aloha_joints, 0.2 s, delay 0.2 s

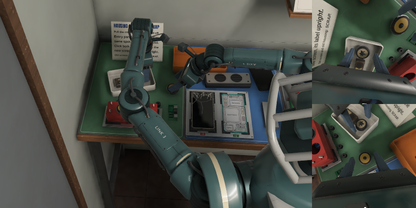R joints 99 -6 -101 63 -83 48 11, 547 199 55, 30 51 -81, 86 -51 -1, 57. L joints 94 30 -88 47 90 -95 -71, 621 301 49, 0 0 -100, -100 -5 0, 56. Torso joints 286. Base. Camera -308 417 1010, 62 -11 -77, -17 -98 0
[1.641, 0.527, -1.531, 0.814, 1.565, -1.661, -1.232, 0.51, 1.728, -0.112, -1.764, 1.095, -1.443, 0.836, 0.195, 0.52, 0.286, 0.000, 0.000, 0.000]

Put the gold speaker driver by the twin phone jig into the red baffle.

[1.634, 0.600, -1.510, 1.155, 1.578, -1.674, -0.975, 0.51, 1.859, 0.073, -1.788, 1.424, -1.459, 0.825, 0.359, 0.52, 0.286, 0.000, 0.000, 0.000]
